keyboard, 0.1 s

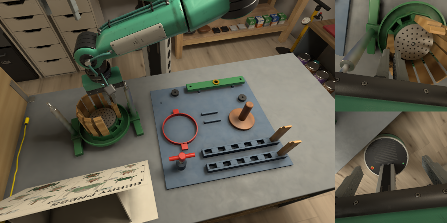R -378 354 667, 0 100 0, -95 0 30, 110. L -202 519 405, 0 100 1, -94 1 -35, 8. Base. Camera 684, -1 83 56, 100 2 0

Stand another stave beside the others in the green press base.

L> x8
